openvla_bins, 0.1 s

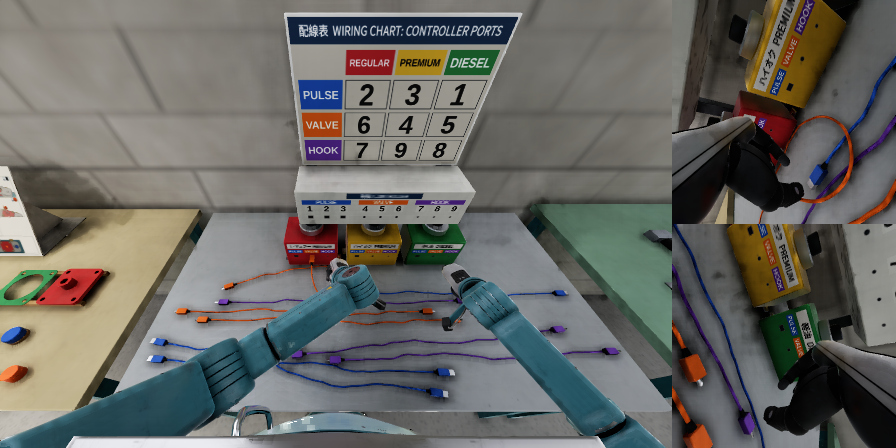R 342 181 638, 44 51 74, -19 -75 63, 16, tips 15 25 124, 15 68 125, 7 44 74. L -21 178 661, -42 63 66, -1 72 -69, 15, tips 15 -25 124, 15 -68 125, 6 -44 74. Base. Head 0 46. Camera 661, 0 -69 -72

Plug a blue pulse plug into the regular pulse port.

136 130 130 124 133 136 42 128 128 128 128 128 128 128 128 128 128 128 128 128 128 128 41 128 128 128 128 128 128 128 128 128 128 128 128 128 128
